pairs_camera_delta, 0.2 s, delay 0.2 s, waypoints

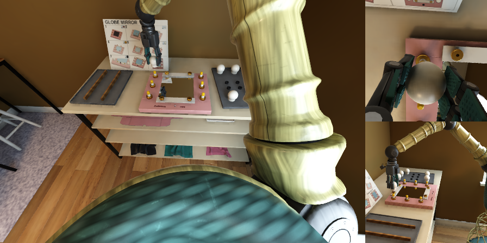R -170 -362 768, -1 61 79, 96 22 -16, 47. Base. Head -19 52. Camera 521, 0 -61 -79

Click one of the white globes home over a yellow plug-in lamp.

position x=+2 y=-9 z=+29 rotation rx=+0.1 ry=-0.3 rz=-0.2 grip=-11 | base forward=+0 left=+0 turn_left=+0.0 | head pan=+0.1 tilt=+0.0
